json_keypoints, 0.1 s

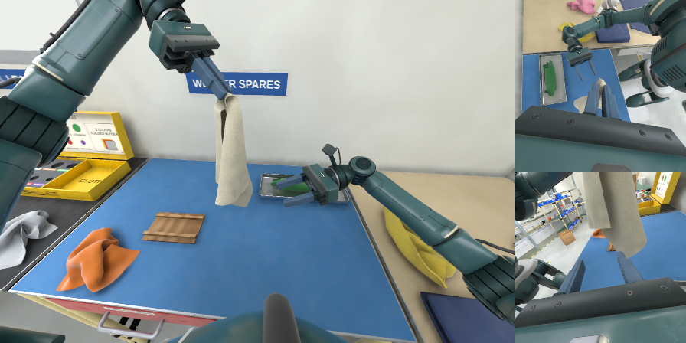R 448 -31 978, -28 94 -22, 96 28 -3, 58. L 458 108 1225, -26 -66 -71, -93 37 -1, 7. Base. Head 6 37. Camera 116 8 1298, 79 8 -60, 10 -100 0
{"right": {"points": [480.9, -143.0, 1004.6, 410.2, -41.6, 979.3, 485.5, -20.0, 976.9]}, "left": {"points": [489.2, 186.9, 1309.5, 445.6, 113.1, 1224.4, 471.0, 102.9, 1224.6]}, "base": [0.0, 0.0, 0.000], "head": [0.098, 0.648]}

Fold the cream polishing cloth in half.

{"right": {"points": [482.3, -136.4, 1005.1, 405.2, -38.6, 985.0, 479.0, -12.3, 982.6]}, "left": {"points": [483.4, 182.6, 1309.7, 434.6, 112.2, 1224.6, 458.1, 100.6, 1224.8]}, "base": [-0.1, 0.2, 0.000], "head": [0.098, 0.650]}
